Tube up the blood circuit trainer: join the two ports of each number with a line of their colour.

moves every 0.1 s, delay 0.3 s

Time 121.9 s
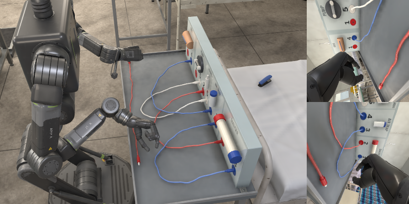C543 R497743443532558425594494535011t515529624i515565625m506544574r490540566l479540560e406726414 L476744593505559581400506502010t515471624i515435625m507457574r490460566l479461560e394710608

R489515504500506501500 L486514524500493501500
R493510503500504500500 L491510517500496501500
R497506502500503500500 L496505508500498501500
R499502500 L499501502500499500500
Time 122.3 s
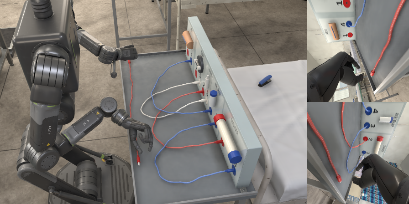C543 R490751445522558422597494523011t515529624i515565625m506544574r490540566l479540560e401727422 L468751605495559581401506490010t515471624i515435625m507457574r490460566l479461560e388704611

hold
hold
hold
R501500499
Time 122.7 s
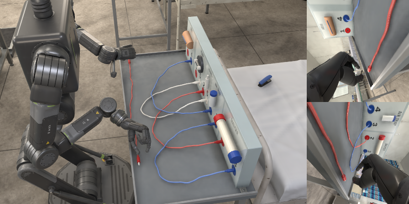C543 R489753446519558421598494519011t515529624i515565625m506544574r490540566l479540560e400727425 L466753608493559580401506487010t515471624i515435625m507457574r490460566l479461560e386702613

hold
R502501498 L502500499
R503502498 L503500498
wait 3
R497501498500501500500 L501504499
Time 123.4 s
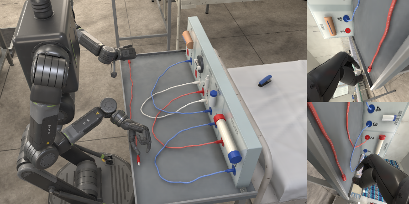C543 R489753445519558421598494520011t515529624i515565625m506544574r490540566l479540560e400727425 L467753608493559580401506487010t515471624i515435625m507457574r490460566l479461560e386703612

R492504496500502500500 L501509499
R489507495500503500500 L500514498
R489511495500504500500e497498494 L500516498500501500500
R495514497e503500495 L501514499
R502516499e506501497 L501510500
